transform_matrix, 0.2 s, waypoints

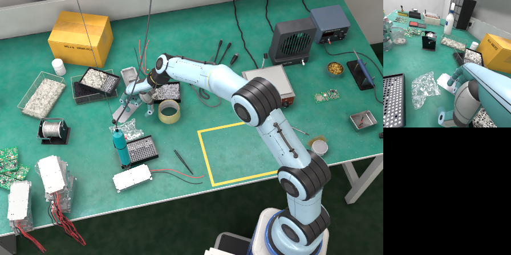R 506 677 39, -33 -5 -94, 8 99 -8, 41, tips 18 15 142, 18 96 143, 7 52 89, -12 48 78, -26 47 71. Camera -301 192 1438, 49 16 -86, 30 -95 -1
matrix: -0.942 0.076 -0.326 0.506 0.098 0.994 -0.050 0.677 0.320 -0.079 -0.944 0.039; gripper: 0.041; thumb: 0.018 0.015 0.142; index: 0.018 0.096 0.143; middle: 0.007 0.052 0.089; ring: -0.012 0.048 0.078; little: -0.026 0.047 0.071

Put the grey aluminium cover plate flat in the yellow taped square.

matrix: -0.910 0.239 -0.339 0.528 0.227 0.971 0.074 0.709 0.347 -0.010 -0.938 0.027; index: 0.018 0.097 0.142; middle: 0.008 0.052 0.089; ring: -0.012 0.047 0.078; little: -0.025 0.047 0.072
